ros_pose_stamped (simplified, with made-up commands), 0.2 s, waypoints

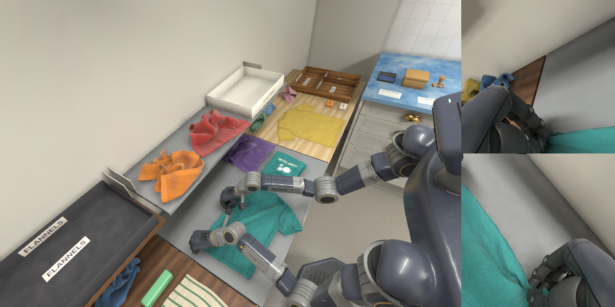R 639 50 15, 0 0 -100, 94 34 0, 0, tips 17 43 122, 22 57 125, 4 56 124, -12 53 122, -28 55 109. L 646 270 25, 23 11 -97, -88 -41 -26, 0, tips 13 -47 122, 21 -51 124, 4 -55 124, -12 -50 122, -27 -51 109. Base. Camera 250 497 978, 43 -56 -71, -84 -54 -8
right_pose: {position: {x: 0.6385, y: 0.0497, z: 0.0149}, orientation: {x: 0.574, y: 0.819, z: 0.002, w: 0.000}}
right_gripper: {position: 0.0000}
right_thumb: {thumb_x: 0.0167, thumb_y: 0.0430, thumb_z: 0.1218}
right_index: {index_x: 0.0216, index_y: 0.0566, index_z: 0.1249}
right_middle: {middle_x: 0.0041, middle_y: 0.0558, middle_z: 0.1239}
right_ring: {ring_x: -0.0124, ring_y: 0.0530, ring_z: 0.1216}
right_little: {little_x: -0.0280, little_y: 0.0547, little_z: 0.1092}
left_pose: {position: {x: 0.6464, y: 0.2696, z: 0.0248}, orientation: {x: -0.836, y: 0.534, z: -0.070, w: 0.109}}
left_gripper: {position: 0.0000}
left_thumb: {thumb_x: 0.0125, thumb_y: -0.0465, thumb_z: 0.1218}
left_index: {index_x: 0.0209, index_y: -0.0510, index_z: 0.1242}
left_middle: {middle_x: 0.0042, middle_y: -0.0551, middle_z: 0.1245}
left_ring: {ring_x: -0.0123, ring_y: -0.0498, ring_z: 0.1219}
left_little: {little_x: -0.0273, little_y: -0.0515, little_z: 0.1095}
base: {forward: 0.0000, left: 0.0000, turn_left: 0.000}

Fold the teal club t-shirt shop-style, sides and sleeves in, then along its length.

right_pose: {position: {x: 0.6399, y: 0.0488, z: 0.0170}, orientation: {x: 0.576, y: 0.818, z: 0.006, w: 0.004}}
right_thumb: {thumb_x: 0.0170, thumb_y: 0.0536, thumb_z: 0.1177}
right_index: {index_x: 0.0208, index_y: 0.0479, index_z: 0.1217}
right_middle: {middle_x: 0.0044, middle_y: 0.0543, middle_z: 0.1231}
right_ring: {ring_x: -0.0124, ring_y: 0.0526, ring_z: 0.1216}
right_little: {little_x: -0.0279, little_y: 0.0546, little_z: 0.1092}
left_pose: {position: {x: 0.6466, y: 0.2694, z: 0.0246}, orientation: {x: -0.836, y: 0.534, z: -0.069, w: 0.109}}
left_thumb: {thumb_x: 0.0166, thumb_y: -0.0569, thumb_z: 0.1176}
left_index: {index_x: 0.0202, index_y: -0.0447, index_z: 0.1215}
left_middle: {middle_x: 0.0047, middle_y: -0.0514, middle_z: 0.1230}
left_little: {little_x: -0.0272, little_y: -0.0514, little_z: 0.1095}
base: {forward: 0.0000, left: -0.0001, turn_left: 0.000}
